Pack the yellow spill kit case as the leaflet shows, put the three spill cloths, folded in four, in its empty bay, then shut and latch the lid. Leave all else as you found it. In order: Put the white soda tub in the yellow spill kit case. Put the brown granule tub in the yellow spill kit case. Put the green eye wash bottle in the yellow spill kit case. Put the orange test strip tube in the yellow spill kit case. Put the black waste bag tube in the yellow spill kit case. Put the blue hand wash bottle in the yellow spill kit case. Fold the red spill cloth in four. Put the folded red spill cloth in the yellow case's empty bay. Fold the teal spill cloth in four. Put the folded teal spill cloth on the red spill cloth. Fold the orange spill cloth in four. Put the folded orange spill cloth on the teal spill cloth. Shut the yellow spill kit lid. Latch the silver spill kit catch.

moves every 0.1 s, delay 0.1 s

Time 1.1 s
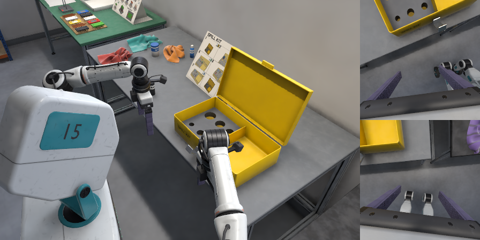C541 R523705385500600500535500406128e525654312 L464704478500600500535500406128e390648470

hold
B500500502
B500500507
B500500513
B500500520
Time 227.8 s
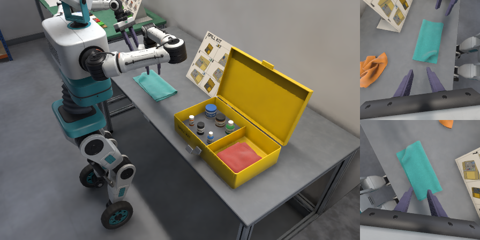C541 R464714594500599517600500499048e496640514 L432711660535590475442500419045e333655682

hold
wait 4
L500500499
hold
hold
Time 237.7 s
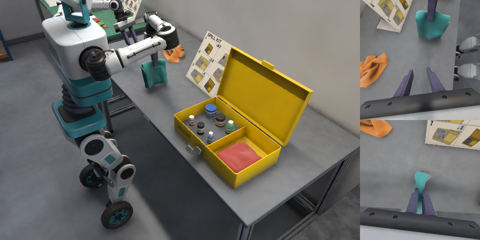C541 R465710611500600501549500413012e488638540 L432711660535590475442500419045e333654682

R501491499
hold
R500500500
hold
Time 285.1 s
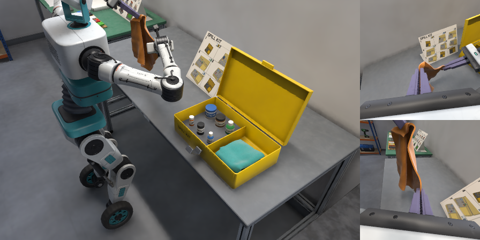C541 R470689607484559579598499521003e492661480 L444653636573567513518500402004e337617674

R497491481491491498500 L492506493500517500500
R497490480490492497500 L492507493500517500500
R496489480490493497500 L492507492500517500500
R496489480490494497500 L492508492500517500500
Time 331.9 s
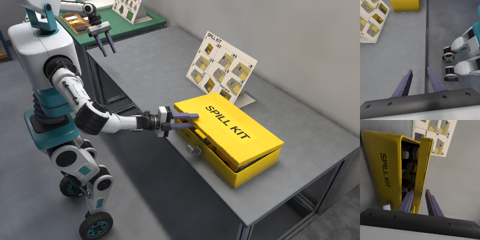C541 R518711490595517527515402510037e431648421 L398708636537585462428500430051e299646660

R495512497
R496508498501500499500
R498505499500500499500
hold
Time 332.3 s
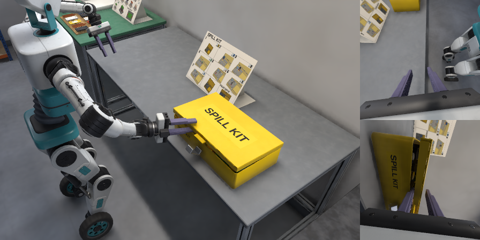C541 R517716489595513527512401508037e434652422 L398708636537585462428500430051e299646660

R499500499
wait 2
R497500499
R494500498
R490500496
R488500495
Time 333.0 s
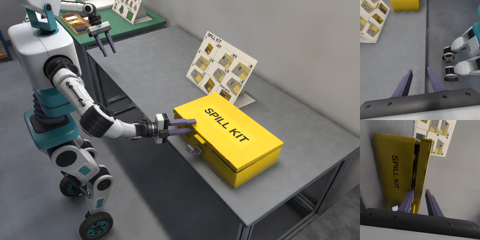C541 R516717489595513527511401508037e434652422 L399708636537585462428500430051e299646660

R487501495
R487501496
R487502496
R488501496
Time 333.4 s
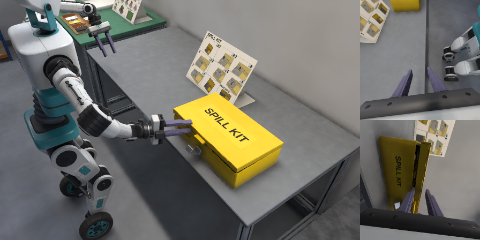C541 R510717486595513527511401508037e432650421 L398708636537585462428500430051e299646660

R492500497
R495500498
R497500499
R499500500
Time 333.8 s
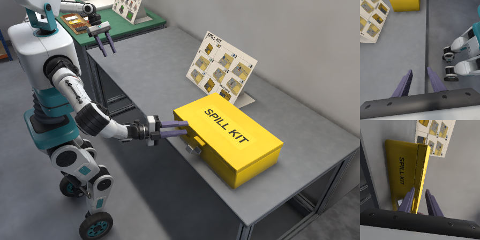C541 R507717485595513527512401508037e432649421 L398708636537585462428500430051e299646660

hold
hold
R495503495500500500490
R490506490500500501473
R485510485499500502500
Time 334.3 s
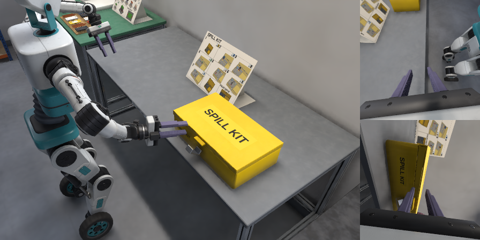C541 R506717484595513527512401508037e432649421 L398708636537585462428500430051e299646660

R482512481499499502463
R484515479499497502500
R489518478499496502500
R495521479500493502500
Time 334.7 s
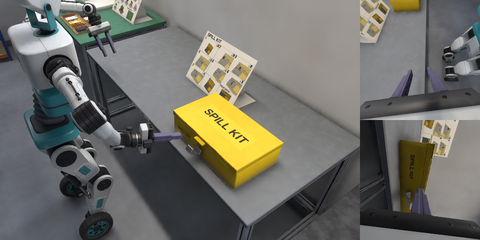C541 R499723475594517530515402510000e430646420 L398708636537585462428500430051e299646660

R500523481501491503500
R505522481501490503500
R510519482501490503500
R517514484501490502500
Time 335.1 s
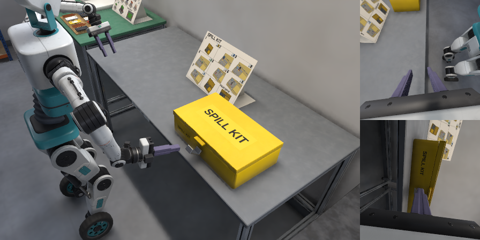C541 R500733467588520543517402511000e431647420 L398708636537585462428500430051e299646660

R522510487501490502500
R519506491501493501500
R512503494500496501500
R506501498500498501500
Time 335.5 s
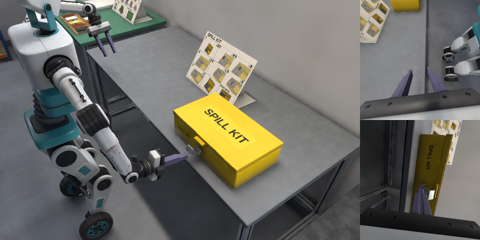C541 R507736462582520553517402511000e432650421 L398708636537585462428500430051e299646660

R502500499
hold
hold
R501498501
R503495502
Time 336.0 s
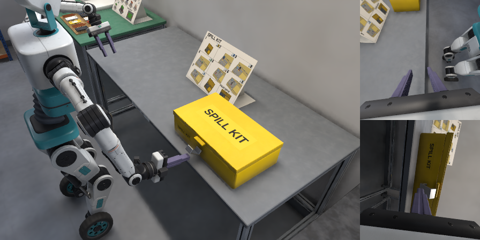C541 R508737461581521555518402512000e432651421 L398708636537585462428500430051e299646660

R504493502
R503492503
R503491503
R504490502
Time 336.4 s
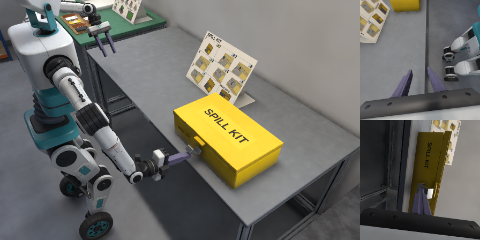C541 R510734462581521555518402512000e432649421 L398708636537585462428500430051e299646660

R505490502
R505490502
R505490503
R505491503e495498497
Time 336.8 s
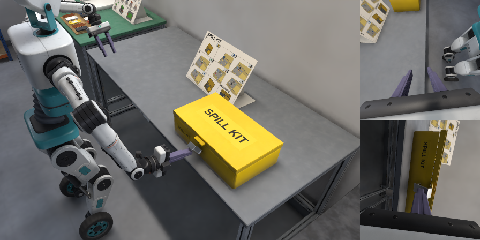C541 R511730464581522555518402512000e430646420 L398708636537585462428500430051e299646660

R505492504
R506492504
R506493505
R507494505
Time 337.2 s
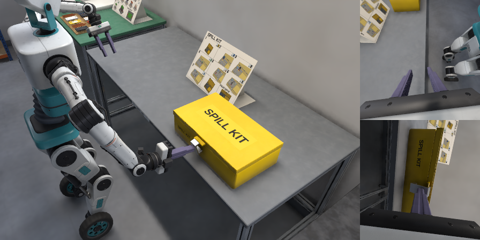C541 R514727465581521555518402512000e428644419 L398708636537585462428500430051e299646660

R506495504
R504497502
hold
hold
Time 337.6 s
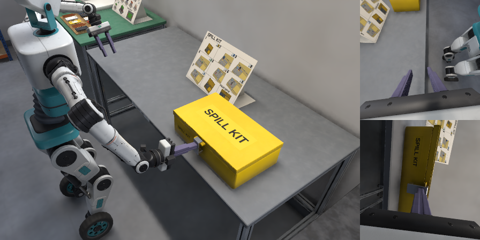C541 R516725466581521555518402512000e428644419 L398708636537585462428500430051e299646660

R501500501
R502500502
R503499502
R503499503
R504499503
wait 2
R500499500
R495498497
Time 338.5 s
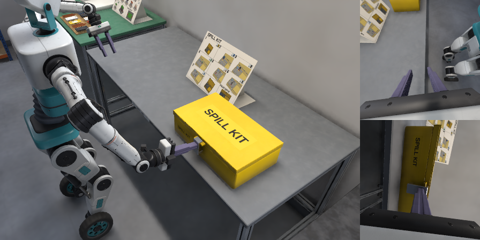C541 R516725467581522555518402512000e428644419 L398708636537585462428500430051e299646660

R488497493
R483496489500500500533 L500500500500500500519
R482488489498500503500
R483480491496500506540 L500500500500500500540
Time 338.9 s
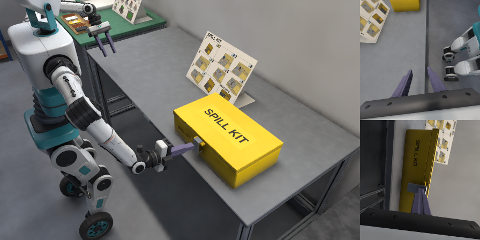C541 R512723464581521555517402512000e427641419 L398708636537585462428500430051e299646660

R484474492494500508540 L499500500500500500540
R485471494494499509540 L499500500500500500540
R486470494494499510540 L500500500500500500528
R487472494494500509540 L500500500500500500518
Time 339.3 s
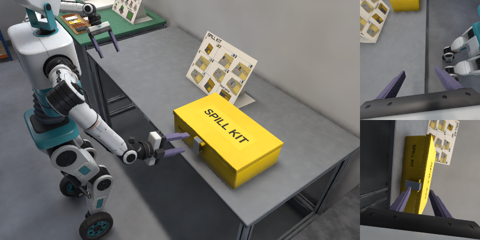C541 R505713460578534552528406519073e416624419 L398708636537585462428500430110e299646660

R490478495495500507536
R493485497497499505500
R497493499 L501500500
hold
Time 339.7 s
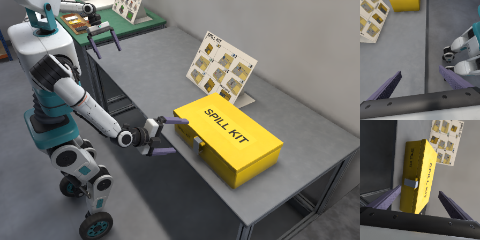C541 R500703458573547549539412526128e410608425 L398708636537585462428500430128e299646660

hold
hold
hold
hold
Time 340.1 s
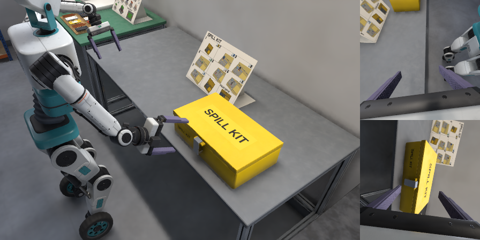C541 R500702458573547550539412527128e410608425 L399708636537585462428500430128e299646660

hold
hold
hold
hold
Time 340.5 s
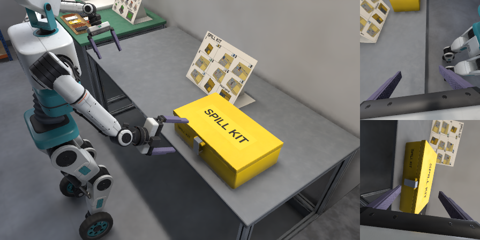C541 R500702458573547550539412527128e410608425 L399708636537585462428500430128e299646660

hold
hold
hold
hold
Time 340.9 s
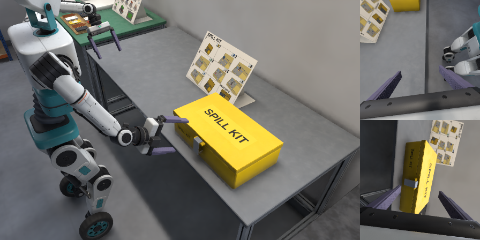C541 R500702458573547550539412527128e410608425 L399708636537585462428500430128e299646660

done
